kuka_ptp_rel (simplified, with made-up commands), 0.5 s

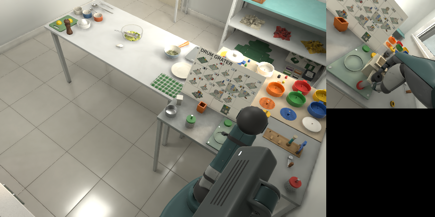R joints 80 22 135 -15 0, 152 -439 996, 0 0 -100, 17 -98 0, 21, tips 16 21 124, 15 71 125, 6 44 74. Torso joints 734. Base. Camera -20 417 2150, 41 -47 -78, -69 -72 7

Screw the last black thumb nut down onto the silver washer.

PTP_REL {A1 0.05, A2 0.29, A3 -0.03, A4 -0.26, A5 -0.03}
GRIP(24.8)
SET_thumb({thumb_x 0.0, thumb_y -2.4, thumb_z 0.0})
SET_index({index_x -0.2, index_y 2.8, index_z 0.0})
